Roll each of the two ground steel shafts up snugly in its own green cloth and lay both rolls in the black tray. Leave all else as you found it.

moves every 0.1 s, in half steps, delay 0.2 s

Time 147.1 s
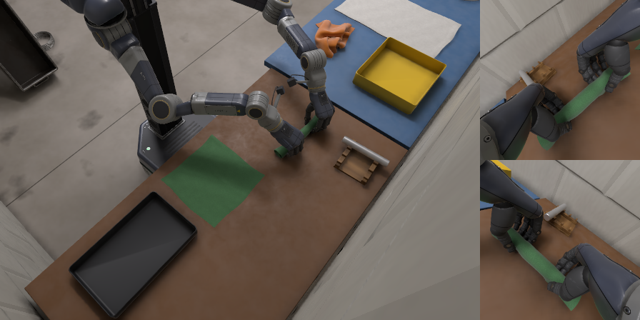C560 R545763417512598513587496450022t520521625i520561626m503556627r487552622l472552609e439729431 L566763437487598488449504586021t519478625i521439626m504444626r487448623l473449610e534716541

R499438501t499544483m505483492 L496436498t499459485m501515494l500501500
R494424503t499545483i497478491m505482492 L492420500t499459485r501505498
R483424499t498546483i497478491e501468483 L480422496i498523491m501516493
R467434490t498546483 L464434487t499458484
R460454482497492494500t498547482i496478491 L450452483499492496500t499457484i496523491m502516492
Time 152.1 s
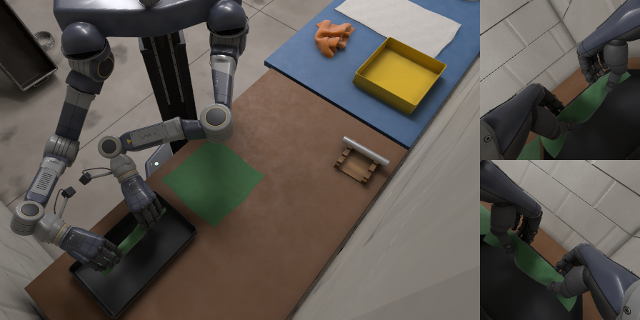C560 R414744316545588486581453465021t520520627i522557627m502555629r487548622l472549609e358741399 L432744338522589459451546574021t523480626i520442627m503446629r487450622l472451610e484705399

hold
hold
hold
hold
hold
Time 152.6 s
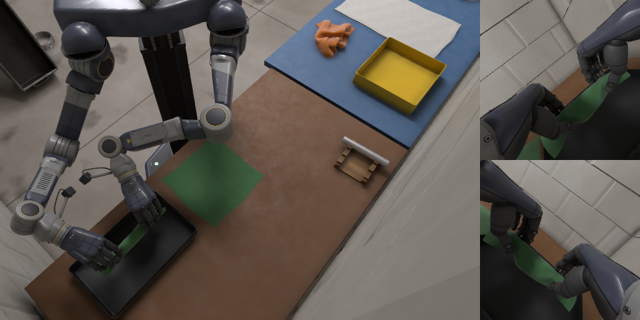C560 R414744316545588486581453465021t520520627i522557627m502555629r487548622l472549609e358741399 L432744338522588459451546574021t523480626i520442627m503446629r487450622l472451610e484705399

hold
hold
hold
hold
hold
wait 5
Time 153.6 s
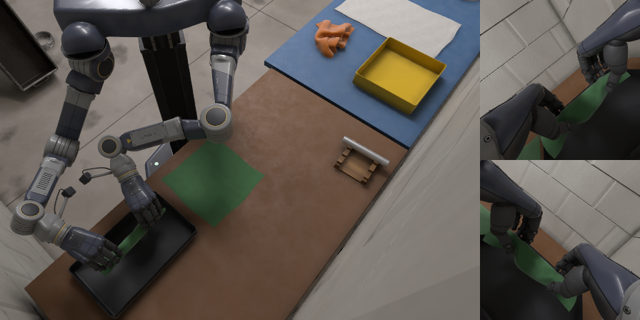C560 R414744316545588486581453465021t520520627i522557627m502555629r487548622l472549609e358741399 L432744338522588459451546574021t523480626i520442627m503446629r487450622l472451610e484705399

hold
hold
hold
hold
hold
hold
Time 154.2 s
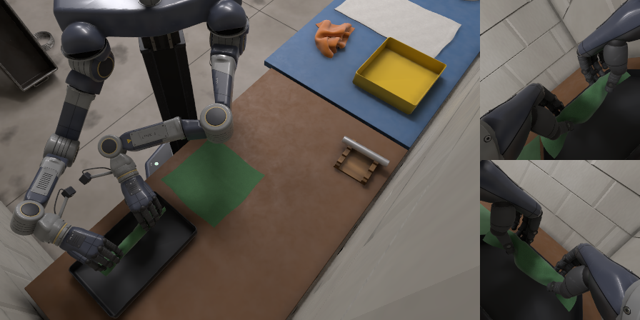C560 R414744316545588486581453465021t520520627i522557627m502555629r487548622l472549609e358741399 L432744338522588459451546574021t523480626i520442627m503446629r487450622l472451610e484705399

hold
hold
hold
hold
hold
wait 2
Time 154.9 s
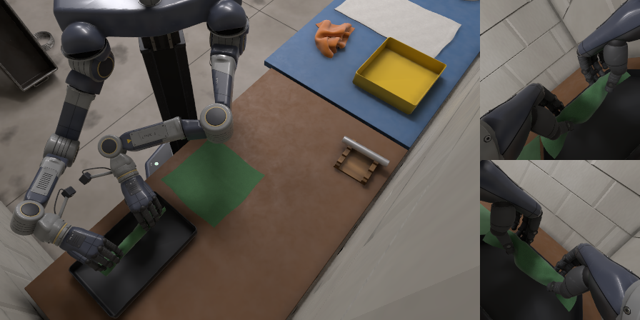C560 R414744316545588486581453465021t520520627i522557627m502555629r487548622l472549609e358741399 L432744338522588459451546574021t523480626i521442627m503446629r487450622l472451610e484705399

hold
hold
hold
hold
hold
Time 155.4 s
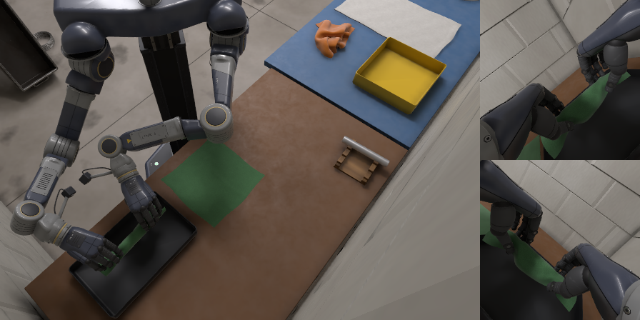C560 R414744316545588486581453465021t520520627i522557627m502555629r487548622l472549609e358741399 L432744338522588459451546574021t523480626i521442627m503446629r487450622l472451610e484705399

Rt496525495i499490497r501498499
Rt496526495m502489495
Rt497526494i499489496
Rt496524495i499491497
hold
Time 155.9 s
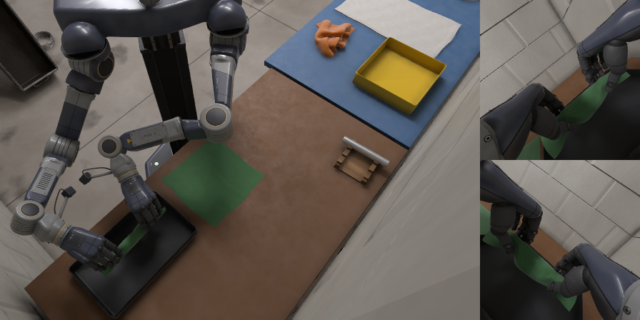C560 R414744316545588486581453465021t520520627i521557627m502555629r487548622l472549609e358741399 L432744338522588459451546574021t523480626i521442627m503446629r487450622l472451610e484705399

hold
R498504504i500490497 L501506504
R497516506t497526494 L500516506
R495530507500502500500t497527494i499489496 L498530507
R494540508t497526494 L495540507500502500500
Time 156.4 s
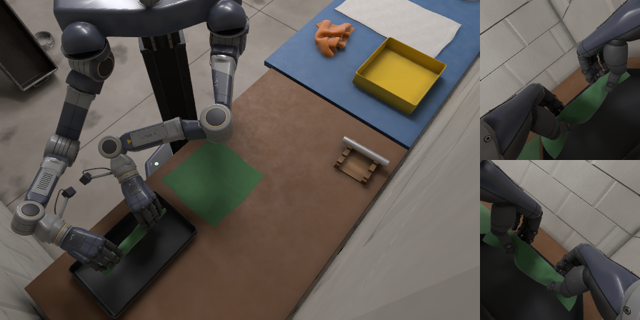C560 R414745316545588486581453465021t520520627i522557627m502555629r487548622l472549609e358741399 L432746338522589459451546574021t523480626i521442627m503446629r487450622l472451610e484706399

R492540510t496523495i499491497 L492542510
R491532511501502501500 L492534512
R488524514t496524495 L491526514501500501500
R486518515501500504500t497525495i499490497 L489520515503500503500
R488514514507500510500t497527494i499489496 L488514514508500509500e499502501
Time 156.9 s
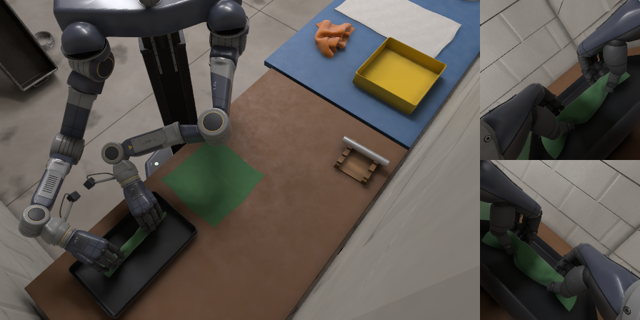C560 R411756318544589486581454464021t519520627i521557627m502555629r487548622l472549609e359746404 L430756340521589459451546574021t523480626i521442627m503446629r487450622l472451610e482712401

R491508511516500518500 L491508511516500518500e510500499
R492510510521500524500t496524495i500491497 L495506510521500524500e520504498
R494512508523500525500 L495508510523500525500e521506500
R494514508524500527500 L495508507523500525500e523508501
R494516508524500527500 L495510507521500524500e523510501
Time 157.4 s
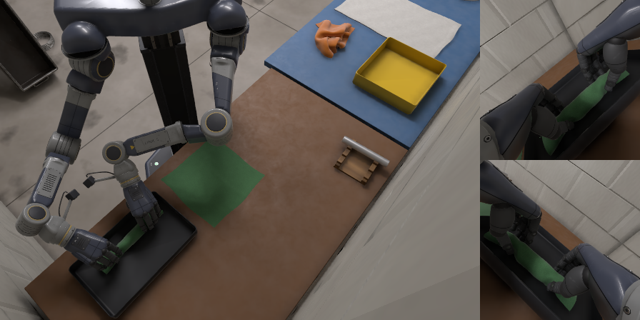C560 R408759321529596498587472459021t520520627i522558627m502555629r487549622l472549609e356742401 L427759343505596472445526580020t523479626i521442627m503446629r487450622l472451610e484713401

R495516507520500522500 L497512506519500521500e520510501
R497516506516500518500 L497512506515500516500
R497516506511500512500 L497512506510500508500
Ri499490497
Rt496526494i499489496 L498510504
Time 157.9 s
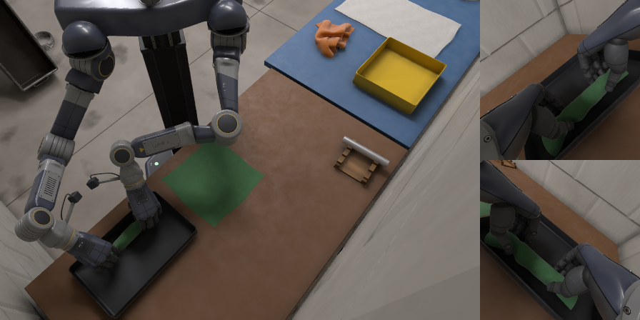C560 R407759322513598512590493456022t520520627i522558627m502555629r487549622l472549609e356735395 L425760344488598485443506582020t523479626i521442627m503446629r487450622l472451610e489715401

Rt497527494
Rt497528493i499488496m503488494
Rt497529493i498487496
Rt497530493m502487494
Rt497531492i498486495
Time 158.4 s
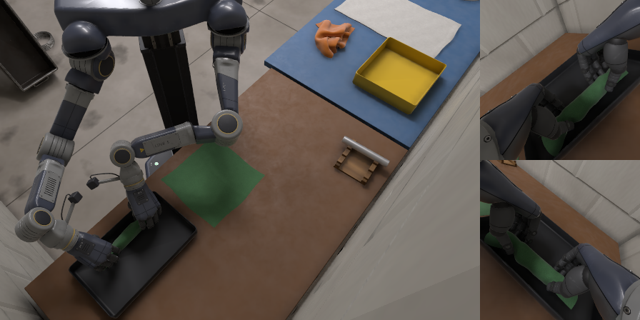C560 R406759322512598512590494456022t520520627i522558627m503556629r487549622l472549609e357735394 L425760344488598486443505582020t523479626i521442627m503446629r487450622l472451610e489715401

Rt497533491i499485494m501486493r501497498
hold
Rt497535490i499484494m502486493
Rt497537489i499483494m501485493
R501496501500500500500t498538489i499482494m501485493 L501498501500500500500
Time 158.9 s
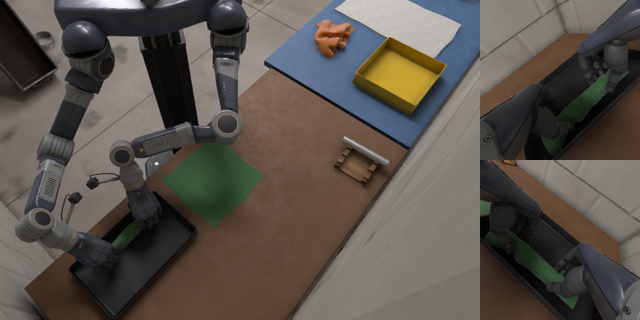C560 R406760322512598513590495456023t520519627i521558627m504556629r488549622l472549609e356735394 L425760344488598486443505582020t523479626i521442627m503446629r487450622l472451610e489715401

Rt498539488 L501496501
R501502501t498539488i499481493
Rt498540487i499480492m502483492
Rt498541487
Rt498542486i501480492
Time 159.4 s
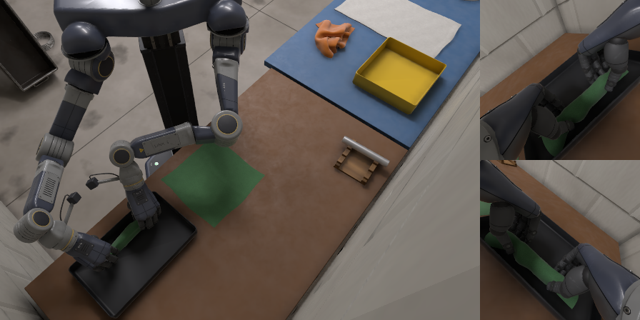C560 R406759322512598513590495456021t520521627i519558627m502556629r488548621l472549609e356734394 L425760344488598486443505582020t523479626i521442627m503446629r487450621l472451610e489715401

Rt499543485i502479492
hold
R503508503t499538488i496482492m505486493r500499499 L501504501t499459485i499524490m502516491r501503499
Rt497530492i493491496m504495496r499507501l498507502 Lt498467490i500512495m502505495r500494500l498493501
Rt494512496i495506499m502513499r499517502l498519502 L503504500t494489497i501493499m499489498r499482501l498481501
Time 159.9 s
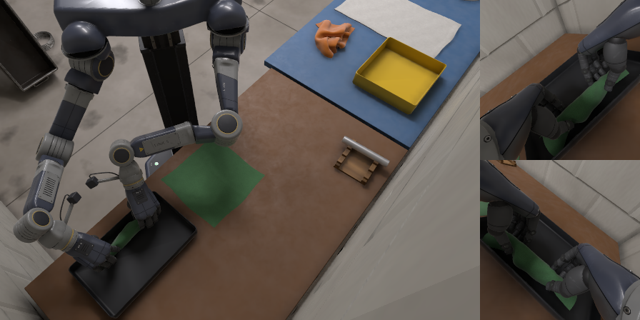C560 R406759321512598513590495456020t523520627i528556627m500553629r488547621l472549609e357734394 L425759344488598486443505582020t523479626i521443627m503446629r488451621l472451610e489715401

R503508503t493499498i499515499m501518497r499525501l501525500 Lt492504499i501483499m498482498r500473501l500475500
Rt493495498i500515498r500519500l502518499 Lt491509499i500486498m498481497r500480500
Rt495493499i498512498m501511498r501511499 Lt493512499i500486498r500488499l501490499
Rt499496499i499505499m500504499r501504499l501504499 Lt498505500i500494499m499494499l501493499
Rt500499500i499500500 Lt500501500i500498500r500498500
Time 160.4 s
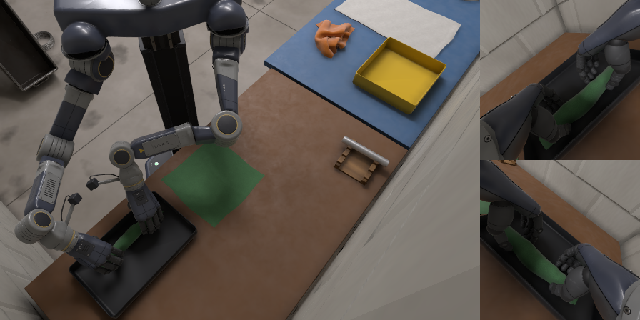C560 R406760322512598513590495456040t514519624i522575625m504573626r487573622l472575610e357735394 L425760344488598486443505582045t514484624i521424625m504424625r487424622l471424610e489715401

Rt501500500r500501500 Lt501499500
R500496506l500501500 L498496504t501499500
R500486508 L500486506
R498460507 L500456506
R502438509 L507434507
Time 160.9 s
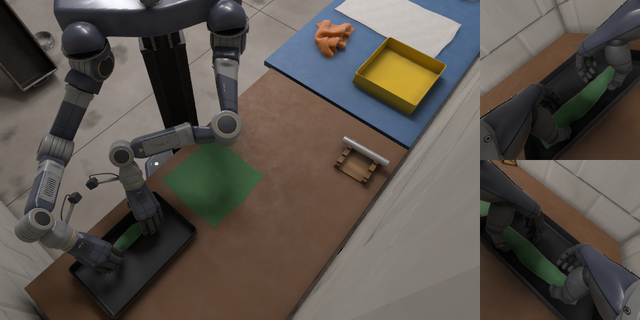C560 R406759323512598513590495456042t515518624i521575625m504575625r488575621l472577609e356735395 L424759344488598486443505582047t515485624i521422625m504422625r487422622l472420609e489715401

R516436523500506503500 L529436514501504499500
R532444541498514504500 L556452520504510499500e561484499
R545462556495524507500 L578474529504516499500e590494507
R556480568495532510500 L590490534506522497500e604506519
R560486575494536511500 L596496535506524497500e606512531
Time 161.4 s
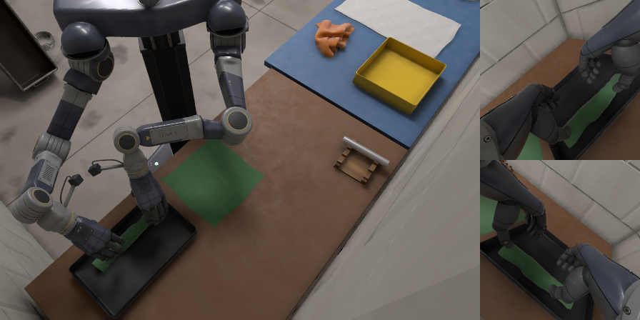C560 R410745329511599511586496449042t515518624i521575625m504575625r488575621l472577609e355733394 L433746347488599488447504585047t515484624i521422625m504422625r487422622l472420609e496710400

R561486577494536511500 L597496536506522497500e606510539
R561486577495536510500 L596498537504522496500e600508548
R560486572495534507500 L597498536504522496500e596512559
R548490559495526507500 L597496536506522497500e590510567
R533494543497518506500 L597496536506522497500e587508575
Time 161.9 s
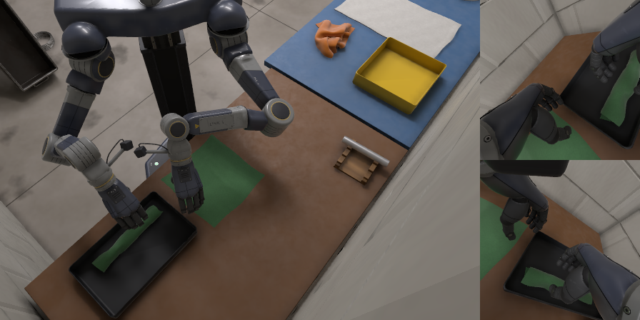C560 R426741348503600502564500423042t515518624i521575625m504575625r488575621l472577609e357740399 L459745357490599495467501594047t515484624i521422625m504422625r487422622l472420609e525712409

R517496522 L596498535506522497500e579506582
L594498536506522497500e572504589
R499498501 L594496536506522497500
L596496535504522496500
L596496535504522496500
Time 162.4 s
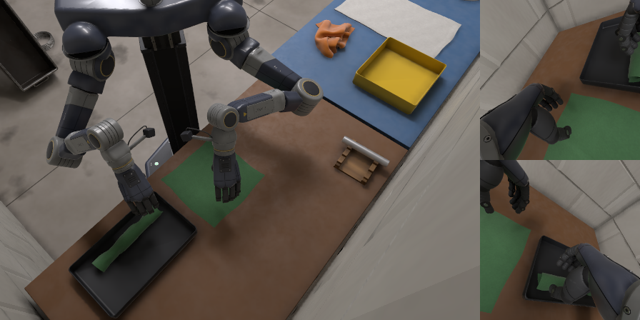C560 R432740356500600500555500417042t515518624i521575625m504575625r488575621l472577609e361740396 L487744367492600502488497599047t515484624i521422625m504422625r487422622l472420609e549714431

L594496536506522497500e532502589
L594498536507522496500e527500586
L596496535506522495500e517500576
L594496536504522496500e511500569
L594498536504522496500e507498561
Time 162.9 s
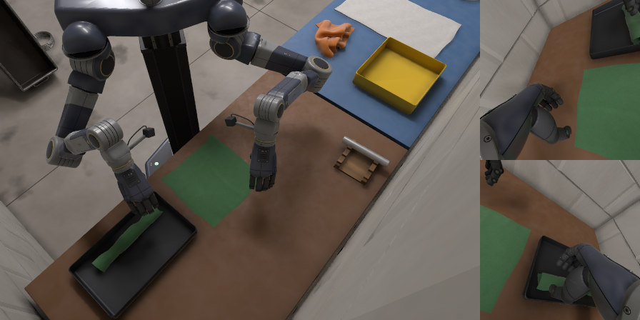C560 R432740356500600500556500417042t515518624i521575625m504575625r488575621l472577609e361739396 L517743378497600509511491599047t515484624i521422625m504422625r487422622l472420609e561716461

R499498501500502500500 L596498535504522496500e503498551
L594496536506522497500e502496541
R499500501500500500500 L594496536506524497500e503492533
L594496536506524495500e503490524
L594498536506522495500e503484516
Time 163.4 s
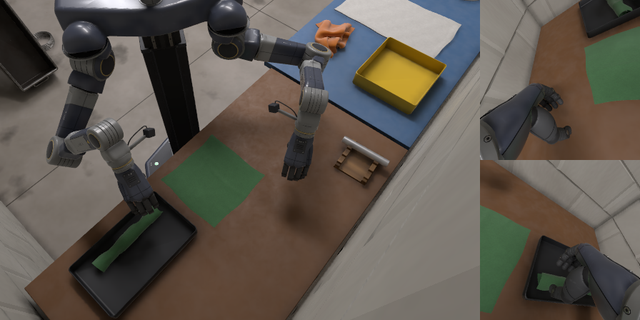C560 R432740356500600500555500416042t515518624i521575625m504575625r488575621l472577609e361739396 L541743387501599513529487595047t515484624i521422625m504422625r487422622l472420609e562716474

L594496536504522496500
L594496536504522496500
L593498537504522496500
L592496536506522495500e508472490
L590496534506524495500e509466481
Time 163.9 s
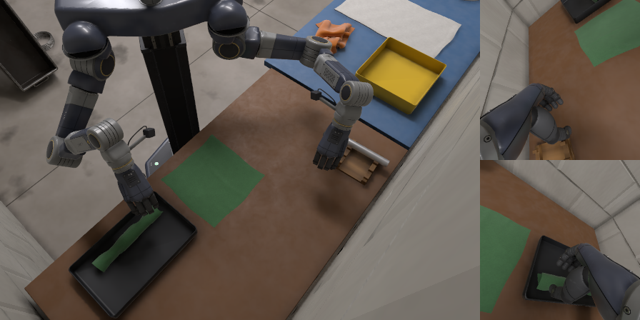C560 R432740355500600500555500417042t515518624i521575625m504575625r488575621l472577609e361739396 L571742397508598517550481584047t515484624i521422625m504422625r487422622l472420609e563712479

L579498531506524495500e508468476
L571502528504524496500e506472473
L578512529503514497500e503480473
L580522532e503486473
L565528527e501492477
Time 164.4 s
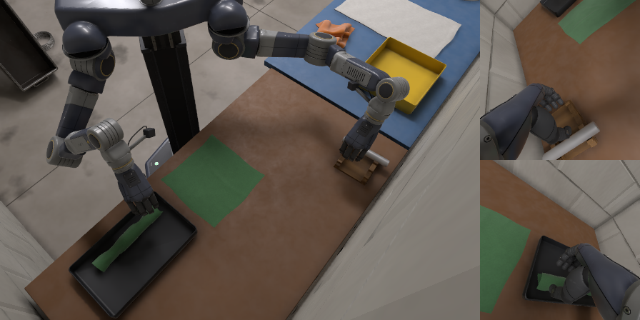C560 R432740355500600500555500417042t515518624i521575625m504575625r488575621l472577609e361739396 L592743405514597519565476572047t515484624i521422625m504422625r487422622l472420609e565705475

L543524518
L519512509
hold
hold
hold
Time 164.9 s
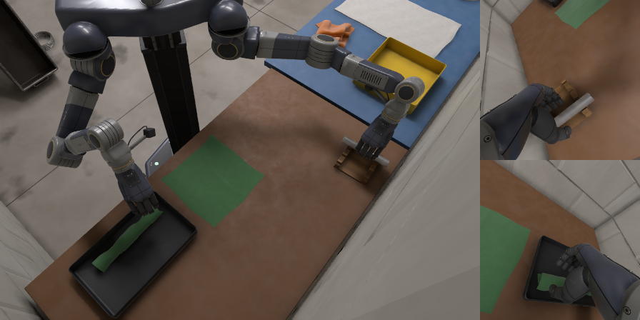C560 R432740355500600500555500417042t515518624i521575625m504575625r488575621l472577609e361740395 L605748410515597519565476572047t515484624i521422625m504422625r487422622l472420609e565703470

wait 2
L497498500
R497500503 L496496498
hold
L496498501
hold
